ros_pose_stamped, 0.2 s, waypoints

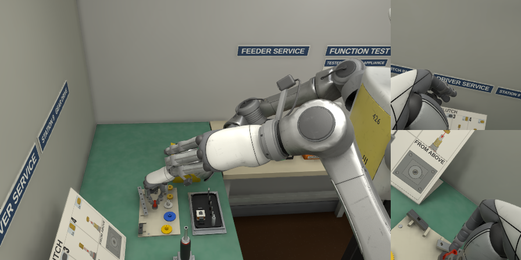R 736 -89 868, 7 1 -100, 99 13 7, 0, tips 17 39 134, 18 60 136, 7 47 70, -11 45 61. L 586 266 1394, 34 -66 -67, -90 -43 -3, 104, tips 9 10 133, 25 -112 135, 7 -113 135, -11 -113 131. Camera 600 762 1776, 0 -83 -56, -100 -2 4
right_pose: {position: {x: 0.7363, y: -0.0886, z: 0.8677}, orientation: {x: 0.659, y: 0.751, z: 0.026, w: 0.022}}
right_gripper: {position: 0.0000}
right_thumb: {thumb_x: 0.0167, thumb_y: 0.0391, thumb_z: 0.1342}
right_index: {index_x: 0.0176, index_y: 0.0595, index_z: 0.1355}
right_middle: {middle_x: 0.0068, middle_y: 0.0472, middle_z: 0.0697}
right_ring: {ring_x: -0.0108, ring_y: 0.0453, ring_z: 0.0611}
left_pose: {position: {x: 0.5865, y: 0.2659, z: 1.3939}, orientation: {x: 0.771, y: -0.491, z: 0.351, w: 0.204}}
left_gripper: {position: 0.1037}
left_thumb: {thumb_x: 0.0088, thumb_y: 0.0099, thumb_z: 0.1331}
left_index: {index_x: 0.0249, index_y: -0.1125, index_z: 0.1348}
left_middle: {middle_x: 0.0065, middle_y: -0.1125, middle_z: 0.1353}
left_ring: {ring_x: -0.0114, ring_y: -0.1131, ring_z: 0.1313}

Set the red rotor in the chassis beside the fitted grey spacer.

right_pose: {position: {x: 0.7362, y: -0.0888, z: 0.8674}, orientation: {x: 0.659, y: 0.751, z: 0.026, w: 0.022}}
right_gripper: {position: 0.0005}
right_thumb: {thumb_x: 0.0175, thumb_y: 0.0483, thumb_z: 0.1315}
right_index: {index_x: 0.0192, index_y: 0.0509, index_z: 0.1327}
right_middle: {middle_x: 0.0068, middle_y: 0.0482, middle_z: 0.0677}
right_ring: {ring_x: -0.0108, ring_y: 0.0454, ring_z: 0.0608}
left_pose: {position: {x: 0.5863, y: 0.2657, z: 1.3941}, orientation: {x: 0.771, y: -0.491, z: 0.352, w: 0.203}}
